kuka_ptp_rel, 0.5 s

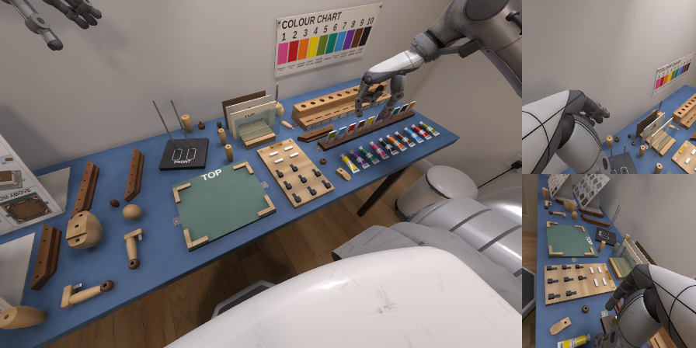R joints -17 81 44 119 116 -91 -17, 386 -503 196, -18 4 -98, 69 72 -9, 23, tips 14 22 134, 17 76 136, 7 47 80, -11 44 71. L joints 90 60 -48 89 -78 73 -135, 594 59 410, -17 -47 -86, -94 34 0, 104, tips 9 10 133, 25 -112 135, 7 -113 135, -11 -113 131. Torso joints 574. Base. Head -27 52. Camera 121 -36 506, 55 -28 -79, -45 -89 0

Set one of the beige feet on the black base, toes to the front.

R: PTP_REL {A1 8.73, A2 3.24, A3 -16.17, A4 -3.96, A5 7.93, A6 -2.68, A7 -16.83}
R: GRIP(18.7)
R: SET_thumb({thumb_x -0.6, thumb_y 0.5, thumb_z -0.4})
R: SET_index({index_x -0.8, index_y -0.1, index_z -0.4})
R: SET_middle({middle_x 0.3, middle_y 0.0, middle_z -0.6})
R: SET_ring({ring_x -0.3, ring_y 0.5, ring_z -0.1})
L: PTP_REL {A1 -0.27, A2 0.07, A3 -0.02, A4 0.32, A5 -0.13, A6 -0.23, A7 0.09}
SET_torso({t1 2.7})
